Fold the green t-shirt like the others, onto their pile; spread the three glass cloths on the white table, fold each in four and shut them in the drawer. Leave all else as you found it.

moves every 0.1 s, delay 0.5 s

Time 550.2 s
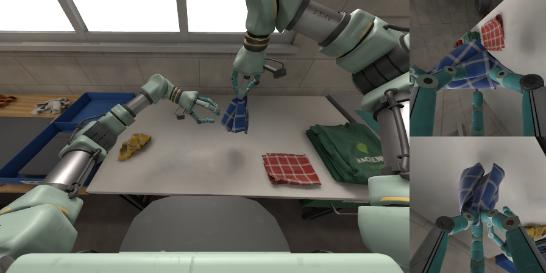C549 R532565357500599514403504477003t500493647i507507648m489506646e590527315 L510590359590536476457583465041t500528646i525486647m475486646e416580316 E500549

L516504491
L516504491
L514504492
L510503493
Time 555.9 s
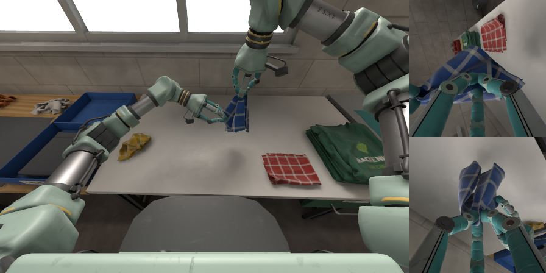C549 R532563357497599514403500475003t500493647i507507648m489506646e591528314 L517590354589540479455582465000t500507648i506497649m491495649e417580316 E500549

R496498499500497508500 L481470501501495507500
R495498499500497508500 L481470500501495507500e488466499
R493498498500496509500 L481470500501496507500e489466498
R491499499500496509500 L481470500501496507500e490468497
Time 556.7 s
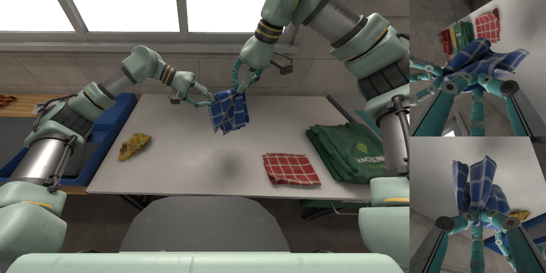C549 R530560357480597513406484469003t500493647i507507648m489506646e595532314 L505572356585553491448576462000t500507648i506498649m491495649e406562316 E500549

R484499499500497511500 L485467501500497509500
R482500499500497513500 L486467501500497510500
R479500499500496514500 L487467501500498510500
R477500500499496514500 L488467501501498510500
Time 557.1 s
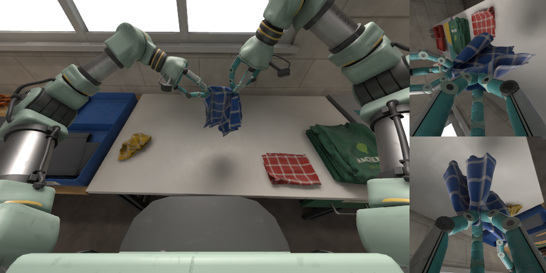C549 R526560357470595512410475465003t500493647i507507648m489505646e596536314 L498563357580559495444573460000t500507648i506498649m491495649e402551315 E500549

R478499500499497512500 L490471501501498509500
R481499499499498510500 L493477500501498508500
R488499499 L496485499
R493500498500499504500 L498491499
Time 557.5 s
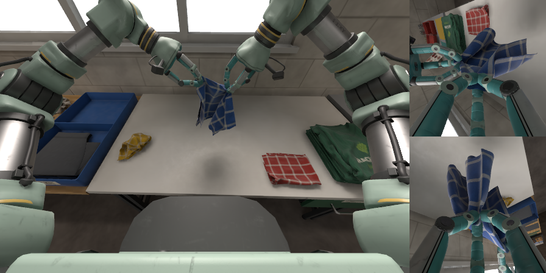C549 R521560358458590510415465462003t500493647i507507648m489505646e595542315 L493553358574567499439567458000t500507648i506498649m491495649e402540314 E500549

hold
hold
R500499499
hold
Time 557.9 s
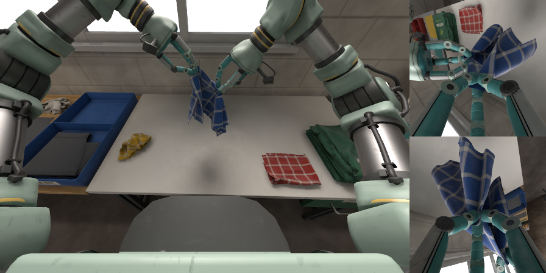C549 R513560358445583507423452459003t500493647i507507648m489505646e592549317 L489544359566575501433560456000t500507648i506498649m491495649e406528313 E500549

hold
hold
hold
hold
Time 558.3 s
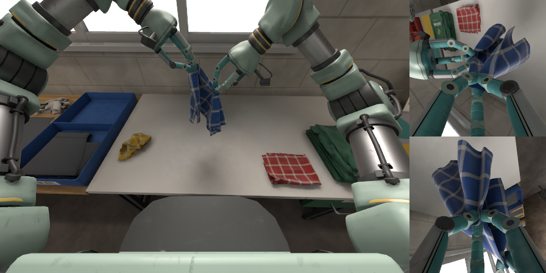C549 R512560358443582506424450459003t500493647i507507648m489505646e592550317 L489543359565576501432559456000t500507648i507498649m491494649e406528313 E500549

hold
hold
hold
hold
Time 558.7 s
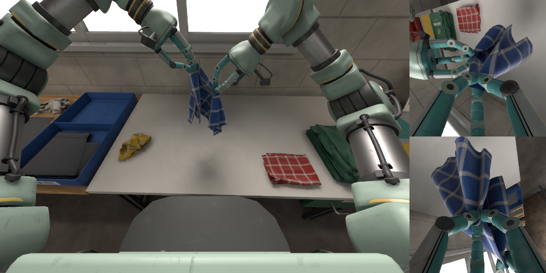C549 R512560358443582506424450458003t500493647i507507648m489505646e592550317 L489543359565576501432559456000t500507648i507498649m491494649e406528313 E500549

hold
Rt500520487i474483479m526486482
Rt500507493i487490488m514493490 L500498498
Rt500488498i507502497m496503498
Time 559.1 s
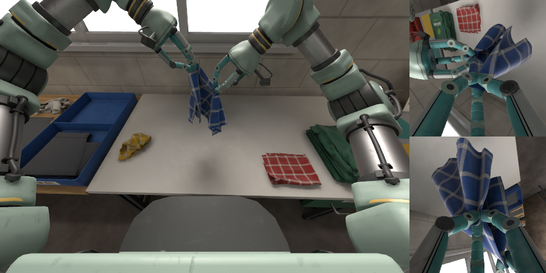C549 R512560358443582506424450458003t500493647i507507648m489505646e592550317 L489543359565576501432559456000t500507648i507498649m491494649e406528313 E500549

Rt500479500i517508499m486509501
Rt500478501i519510501m484511502
Rt500487501i514508502m488508502
Rt500496500i505503500m495503500
